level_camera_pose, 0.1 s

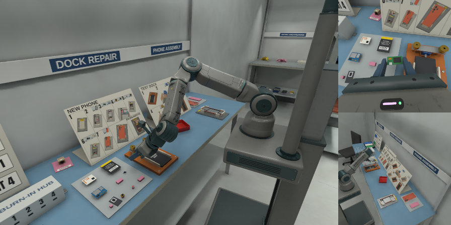R -163 524 694, -67 69 28, 38 0 93, 45. Camera 614, -1 42 91, 100 1 0
R459631424433569528538500593045

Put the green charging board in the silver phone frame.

R467631436434573516524500597035
